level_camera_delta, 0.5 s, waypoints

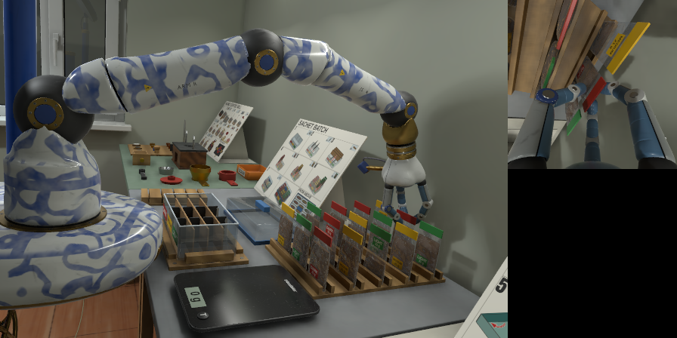R 372 259 828, 28 95 12, 89 -31 34, 22, tips 0 -19 147, 17 9 147, -17 10 147. Base. Camera 367, 2 21 98, 100 -9 0

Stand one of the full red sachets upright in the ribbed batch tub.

R500500500500500500485t500506500i493496499m507496499
